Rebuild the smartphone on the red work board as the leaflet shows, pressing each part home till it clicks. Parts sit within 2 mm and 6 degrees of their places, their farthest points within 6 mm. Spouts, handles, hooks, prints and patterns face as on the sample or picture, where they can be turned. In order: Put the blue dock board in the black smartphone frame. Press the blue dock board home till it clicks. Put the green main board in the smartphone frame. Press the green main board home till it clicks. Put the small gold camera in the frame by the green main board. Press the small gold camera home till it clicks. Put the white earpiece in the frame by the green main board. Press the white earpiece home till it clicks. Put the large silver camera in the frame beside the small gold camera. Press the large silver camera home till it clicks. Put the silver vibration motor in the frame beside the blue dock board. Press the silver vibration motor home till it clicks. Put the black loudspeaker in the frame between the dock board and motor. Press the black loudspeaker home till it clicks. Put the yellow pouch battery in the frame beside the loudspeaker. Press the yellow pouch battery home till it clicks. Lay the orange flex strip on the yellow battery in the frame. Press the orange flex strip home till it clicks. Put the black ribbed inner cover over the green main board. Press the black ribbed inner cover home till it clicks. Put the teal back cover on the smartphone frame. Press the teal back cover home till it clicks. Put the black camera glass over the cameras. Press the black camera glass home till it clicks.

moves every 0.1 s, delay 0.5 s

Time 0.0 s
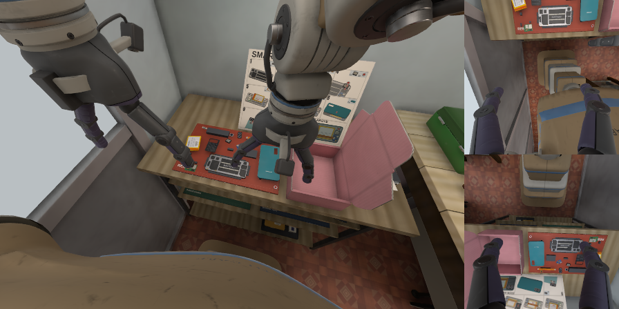C553 R521571294500600500403500526126t500426646i500574647e569488270 L467548289500600499597500474126t500575646i500426647e410477288

R501499499 L501499498
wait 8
R501499498 L501499499t500499500i500501500
R502498497 L500500500500497500500t500488500i500512500
R505498497 L500502502500493500500
R509498496 L500505505500487500500t500489500i500511500
R512498494 L500508509500480500500t500493500i500511500
R517497492 L500511512501472500500t500494500i500511500
R521496491 L499514515501466501500t500495500i500511500
R525496489 L498517519500460500500t500494500i500511500e502509512
R527495488 L498519522500455500500t500493500i500511496e501506507
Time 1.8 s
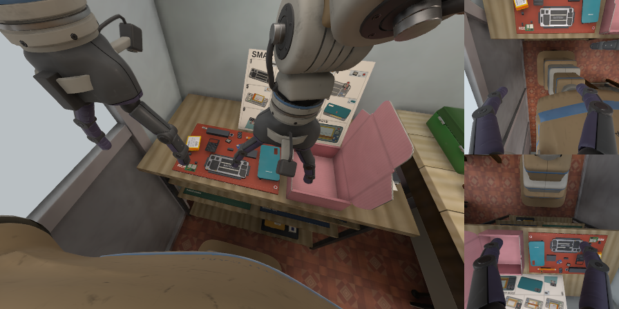C553 R521571293500600500403500526126t500426646i500574647e570488270 L467548289500600499598500479113t500565646i500436647e409478289

R529495487 L498521523501451500500t500492499i500511491e503506508
R530495487 L498521523501450500500t500492500i500513485e504509513
R530495487 L498521524501450500500t500492496i500511487e504513516
R529495487 L497522524501450500500t500492493i500504493e505509511
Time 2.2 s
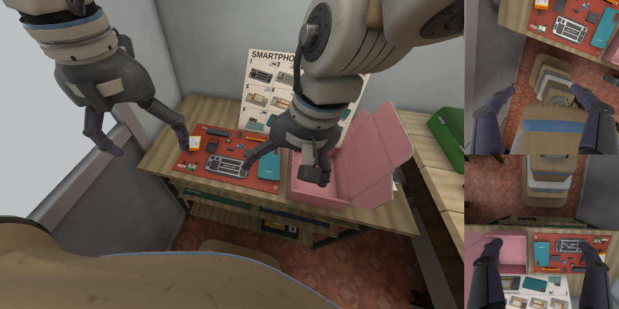C553 R528570291500600500403500526126t500426646i500574647e577487269 L466554295500600499598500518092t500557646i500448647e410480293

R529495487e524494479 L497522524501450500500t500492490i500502497e506508510
R529495487e523492476 L498520523501451500500t500489488e506511513
R529495487e523497479 L498521523501451500500t500488495i500507497e505515516
R529495487e524501481 L497521523501450500500t500502501i500501500e505517516
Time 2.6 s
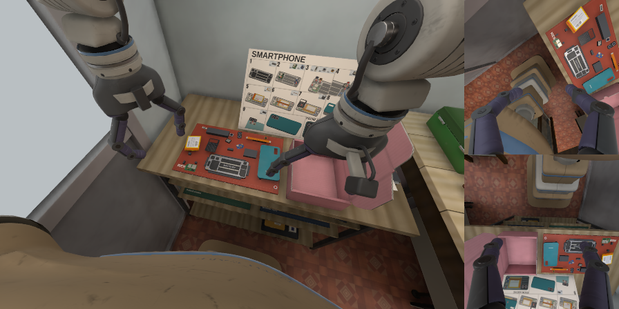C553 R540568286500600500403500526126t500426646i500574647e589486264 L465563305500600499564501577068t500547646i500464638e411484297

R529496488e523503481 L497521524501450500500t500502498e505517515
R527496488 L497520523501452500500t500501495
R525496489 L498518520501457500500t500496496i500501500
R522496490e514501481 L498516517501462500500t500492499i500512496
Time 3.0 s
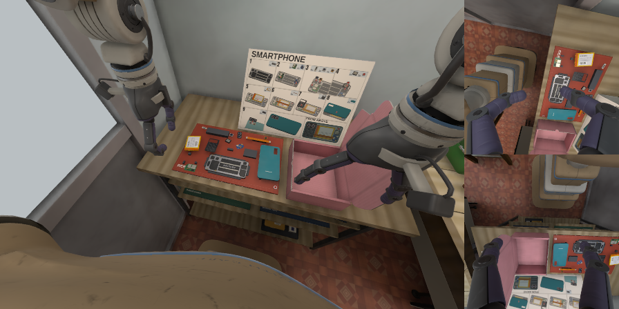C553 R552567281500600500403500526126t500426646i500574647e601484256 L464573316500600499495501600050t500536636i500469631e412488302

R518496492e509498483 L498513514501470500500t500499500i500499500
R513497493e506498487 L498509510501477500500t500501499
R508498495e504499492 L499506507501484500500
R505498497 L499503504500490500500
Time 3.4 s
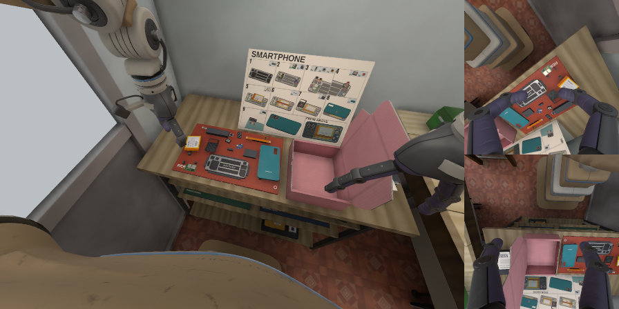C553 R564565276500600500403500526126t500426646i500574647e611485247 L463582327500600499430500571046t500533632i500471631e414495309

hold
hold
L500499498501500500500
L500499499
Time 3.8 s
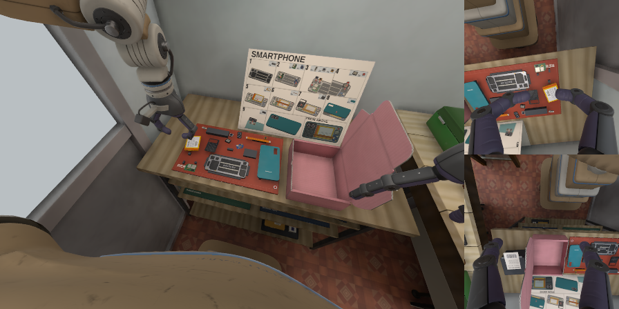C553 R572564272500600500403500526126t500426646i500574647e616485239 L462589334499600500405500532040t500530630i500473630e415501312

hold
hold
hold
R499498498 L499498498
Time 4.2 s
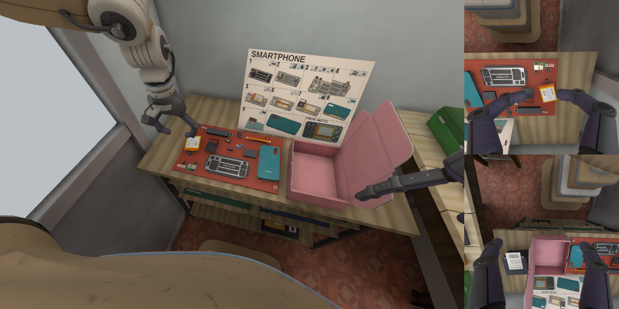C553 R574564272500600500403500526126t500426646i500574647e617485237 L462590335499600500403499523044t500531630i500470630e416502313

hold
L500498498
L500498498
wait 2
B502497499
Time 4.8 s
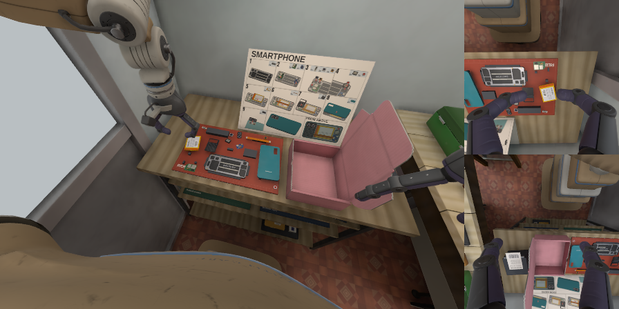C553 R574564272500600500403500526126t500426646i500574647e617485237 L462590335499600500403499523044t500531630i500470630e416502313

B508487498
R501499499 B516473496
B522462494
B526456493
L500498498500500500500 B528453493
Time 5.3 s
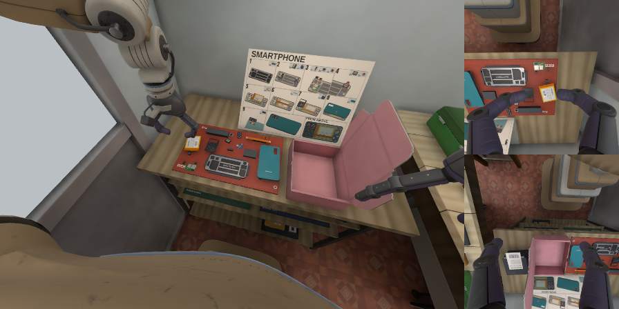C553 R573564272500600500403500526126t500426646i500574647e617485237 L462590335499600500403499523044t500531630i500470630e416502313

B526456493
L498499499 B520466494
B514477496
B506490498
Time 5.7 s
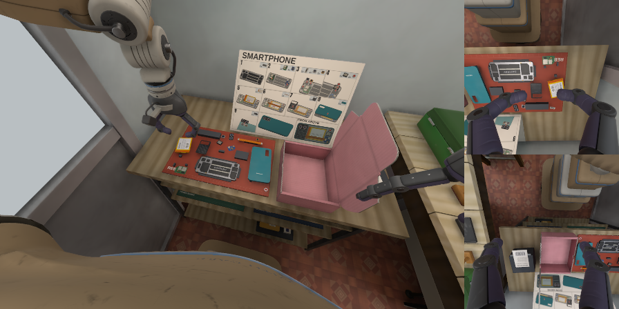C553 R575564272500600500403500526126t500426646i500574647e618485237 L463590335500600500403500523044t500531630i500470630e418502313

R496498498
hold
hold
hold
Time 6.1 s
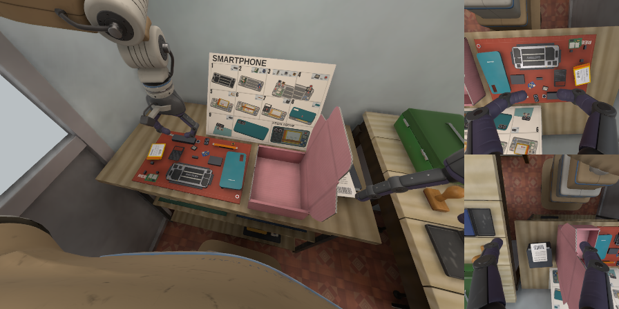C553 R573564271500600500403500526126t500426646i500574647e615485237 L461589334499600500403499523044t500531630i500470630e414501312

L503505502500497500500t500497500i500502500
L503513504500493500500t500493499i500507498
L506525508500487501500t500495500i500504500
L510535513500482502500t500494498i500509497
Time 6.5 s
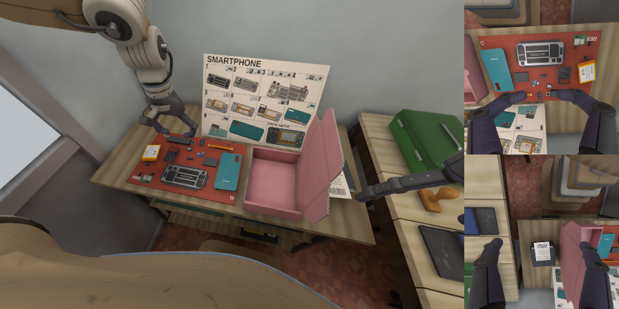C553 R573563271500600500403500526126t500426646i500574647e617485237 L461590335500600500403500523044t500531630i500470630e415502313

R499499499 L512541515500480502500t500502501i500500501
L512541515500480501500t500497499i500508498
L512540514501479501500t500502501i500497502
L511538514501480502500
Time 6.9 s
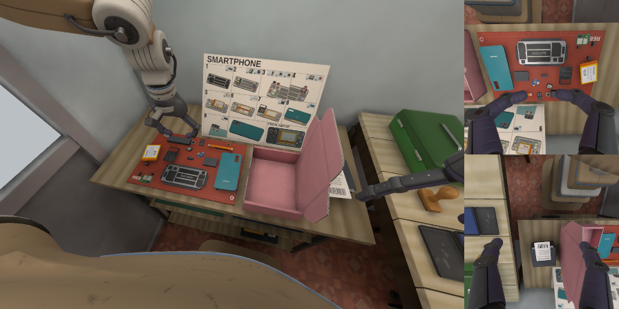C553 R574564271500600500403500526126t500426646i500574647e617485237 L462592336499600500402499518039t500528630i500472630e416503314

L508529511501485501500
L505518506501491500500
L503508502501495500500
hold
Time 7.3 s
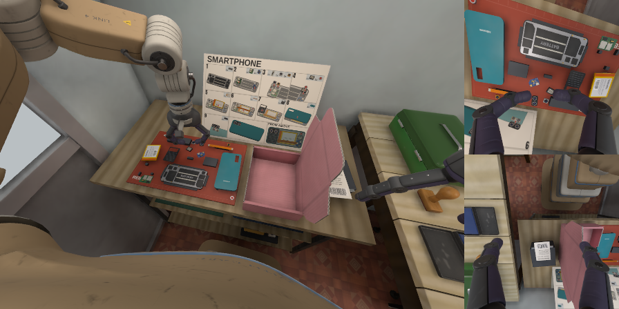C553 R573564271500600500403500526126t500426646i500574647e616485237 L467609342497600498401496490031t500525629i500478629e426515320

hold
hold
L499502501501507498500e499498500
L499506502501512497500
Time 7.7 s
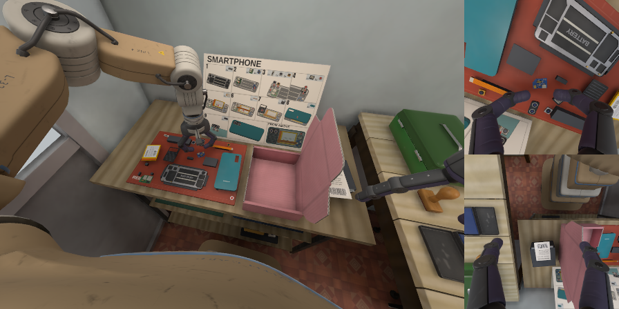C553 R573564271500600500403500526126t500426646i500574647e616485237 L471622347495600498405494468034t500526630i500475631e434526322

L499510501501509498500
L499512499
L499511499
L500509499
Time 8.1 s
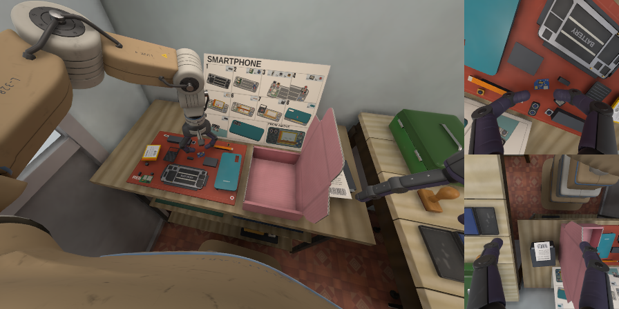C553 R573563271500600500403500526126t500426646i500574647e616485237 L471623347495600498406494466035t500526630i500475631e435526323

L500507499
L499504499
hold
L499500499
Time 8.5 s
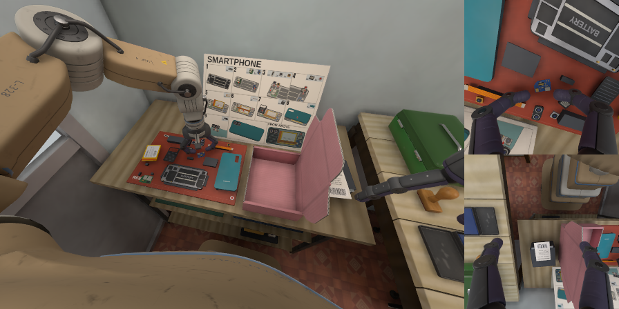C553 R573564271500600500403500526126t500426646i500574647e617485237 L471628348497600500403497478035t500526630i500475631e435528323

hold
hold
Lt500494501i500504501
hold
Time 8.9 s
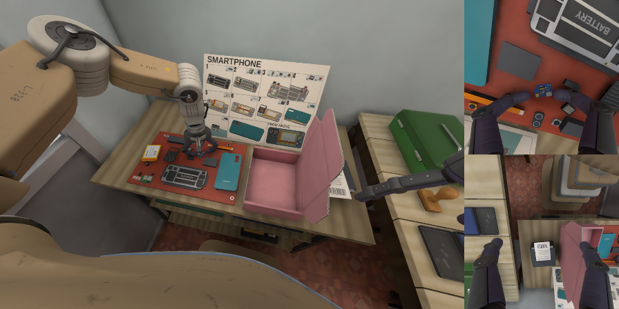C553 R573564271500600500403500526126t500426646i500574647e616485237 L471631348497600500403497478034t500526630i500475630e435531323

Lt500495500i500504501
Lt500497499i500505500
Li500505500
Lt500503500i500502500
Lt500501499i500503499
Lt500499499i500505498
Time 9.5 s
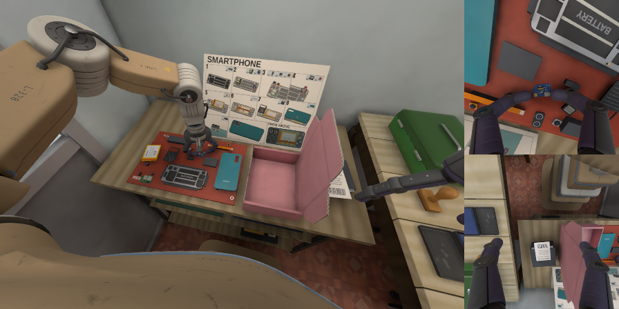C553 R573564271500600500403500526126t500426646i500574647e616485237 L472631348498600500403498478027t500521631i500477630e435531323

L498497499t500497498i500505498
L499491499t500497499
L500486499i500505499
L500484499t500496498i500506498
L499485497500503500500t500495498i500507498
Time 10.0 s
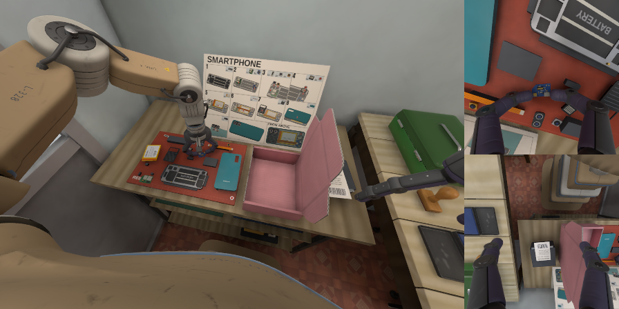C553 R573564271500600500403500526126t500426646i500574647e616485237 L472631348498600500403498477025t500521630i500480630e435531323

L500488494499509500500t500494498i500508497
L500493488499518500500
L501496481499530500500
L501498475499541499500e498488498
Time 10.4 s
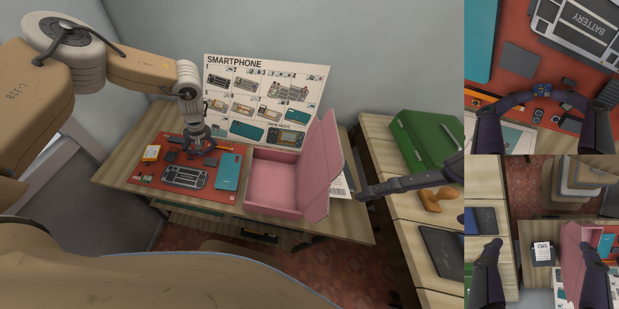C553 R573564271500600500403500526126t500426646i500574647e617485237 L471628348497600500403497478024t500521630i500481630e435529323

L502499471499549499500e495492499
L502499469499553499500e496496499
L502499468499555499500
L502499469500554500500
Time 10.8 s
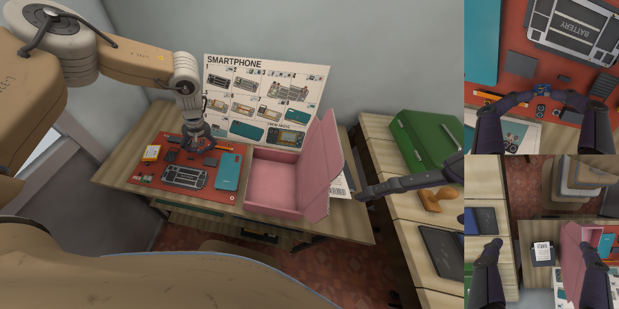C553 R573564271500600500403500526126t500426646i500574647e616485237 L472624346497600499400497491024t500520630i500480630e433525322

L503498468500555499500e502497499
L502498470499551499500e500501500
L501499473499547500500
L501499479500536500500
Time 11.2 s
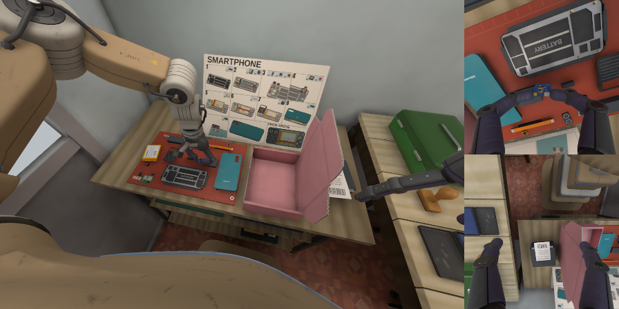C553 R573564271500600500403500526126t500426646i500574647e617485237 L473624334499600500418499557024t500520630i500480630e431521322

L501499485500524500500
L500499492500513500500
hold
hold
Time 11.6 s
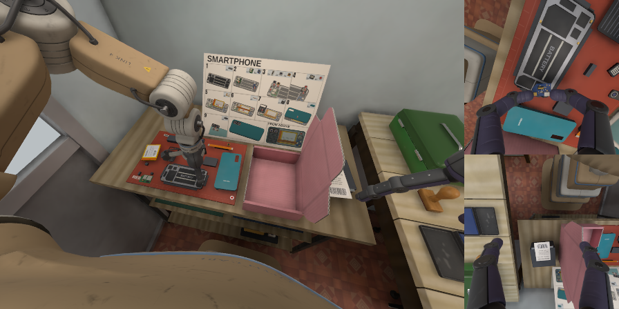C553 R573563271500600500403500526126t500426646i500574647e616485237 L473623321500600500483500598024t500520630i500480630e431519321

L499499499
hold
L500501499
L500505499500501500500
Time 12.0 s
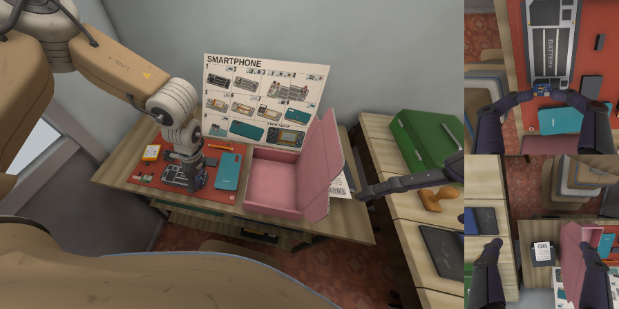C553 R573563271500600500403500526126t500426646i500574647e616485237 L474623315500600500522500598024t500520630i500480630e433519321

L500509499
L500511499
L500510499e497514503
L500507499e495513503
L499503499e498508501
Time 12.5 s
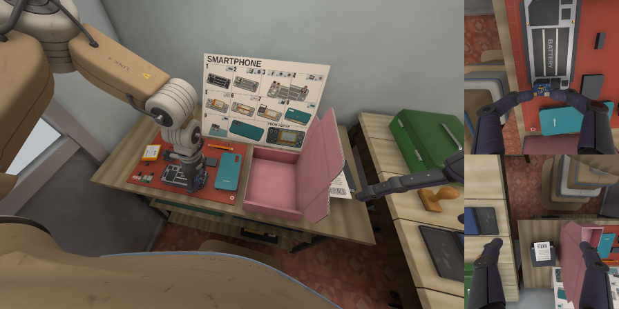C553 R573563271500600500403500526126t500426646i500574647e616485237 L474624315500600500523500597024t500520630i500480630e433519321

hold
hold
hold
hold
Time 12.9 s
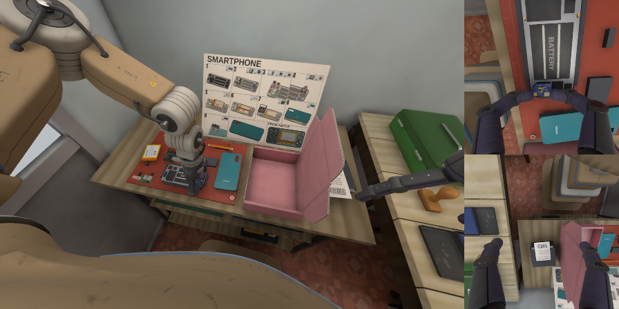C553 R573563271500600500403500526126t500426646i500574647e616485237 L474628315500600500524500597024t500520630i500480630e433523322

Lt500497498i500504498
Lt500501500i500501500
Lt500502500i500498500
Lt500504500i500496500
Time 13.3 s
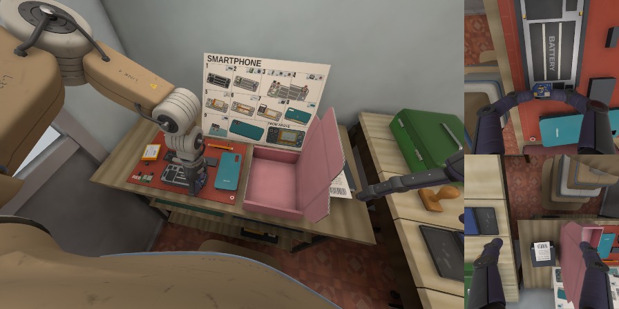C553 R573563271500600500403500526126t500426646i500574647e616485237 L474629315500600500523500597024t500521630i500481630e433525323

hold
L499500499
Li500498501
Li500498501
L500498499i500497501
L500496499i500497502
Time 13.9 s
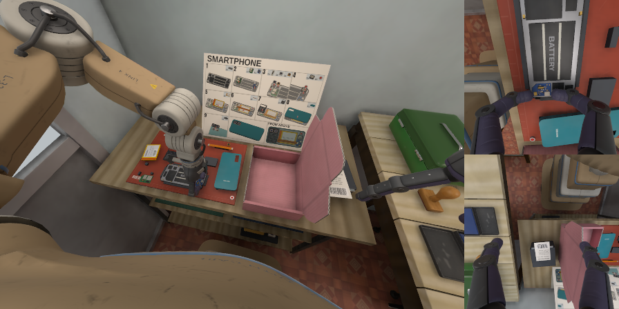C553 R573563271500600500403500526126t500426646i500574647e616485237 L474629315500600500523500597028t500523630i500479630e433525322

L499496499
Li500500501
Li500501500
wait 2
Lt500495500i500505500
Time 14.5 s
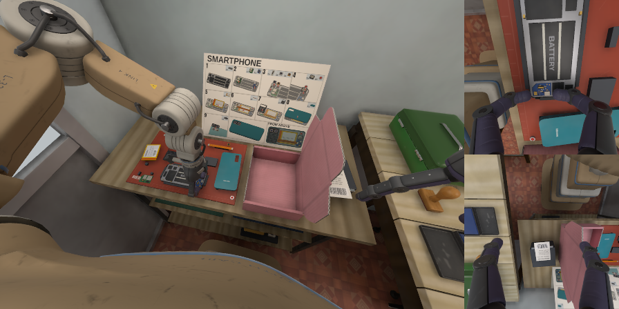C553 R573563271500600500403500526126t500426646i500574647e616485237 L474629315500600500524500597032t500525630i500476630e433525322

hold
Li500505500
Lt500497500i500505500
Li500505500
Lt500497500i500505500
Lt500497500i500505500
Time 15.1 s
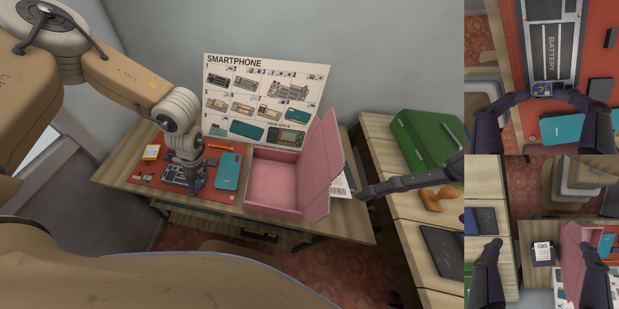C553 R573563271500600500403500526126t500426646i500574647e616485237 L474628315500600500523500597030t500524630i500477631e433524322

Lt500496500i500505500
Lt500496500i500505500
Lt500496500i500505500
Lt500496500i500505500
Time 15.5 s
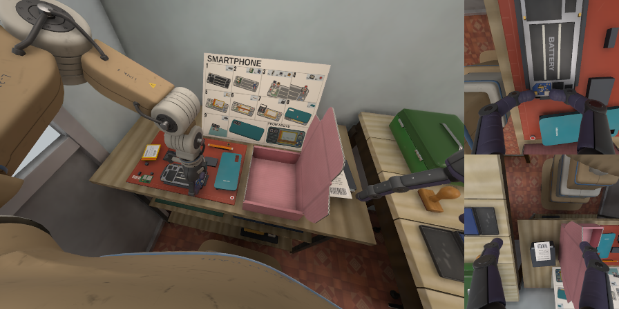C553 R573563271500600500403500526126t500426646i500574647e616485237 L474628315500600500523500597019t500519630i500483631e433524322

Lt500496500i500505500
Lt500496500
Lt500495499
Lt500495499
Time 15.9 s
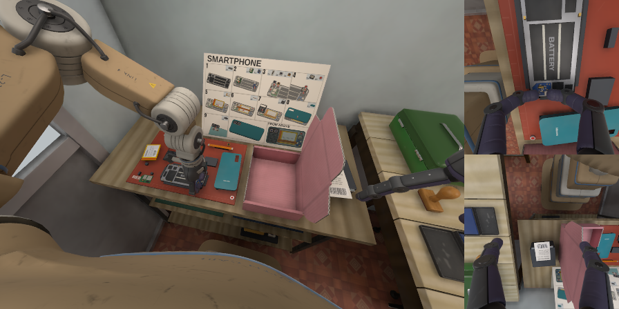C553 R573563271500600500403500526126t500426646i500574647e616485237 L474628315500600500523500597009t500515631i500489631e433524322

L497499500t500499499i500503499
L497500500t500499498i500505497
L498503500t500499498
L499506499
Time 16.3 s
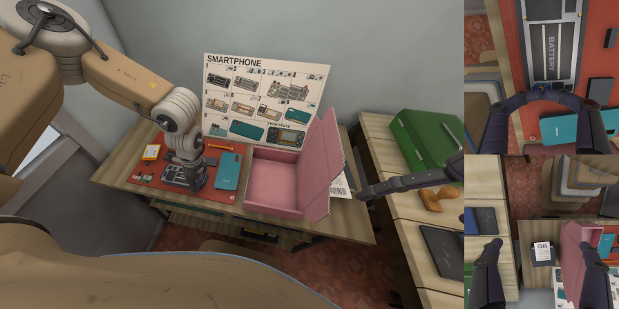C553 R573563271500600500403500526126t500426646i500574647e616485237 L474628315500600500523500597000t500510631i500494631e433524322

L499508499t500497498i500506497
L499511499t500493497i500511495
L499513499t500491496i500514493
L499513499
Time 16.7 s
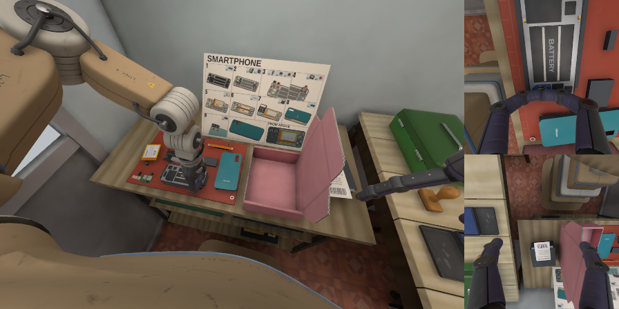C553 R573563271500600500403500526126t500426646i500574647e616485237 L473629315500600500523500597000t500508630i500495631e432525322

hold
L498512499
hold
hold
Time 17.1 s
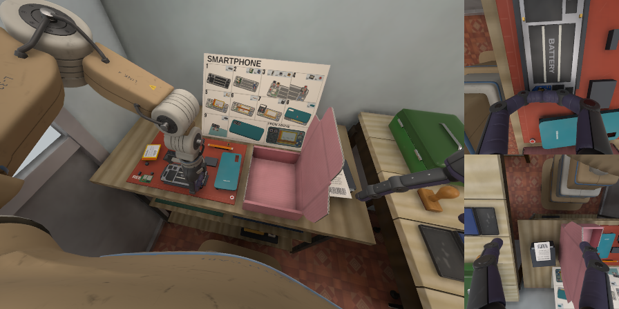C553 R573563272500600500403500526126t500426646i500574647e616485238 L473630316500600501524500597000t500508627i500496627e432526323

L498505499t500494500i500511497
L498498499t500504502i500498501
L498490499t500514503i500484503
L498483499t500518504i500479503
L493482499t500514503
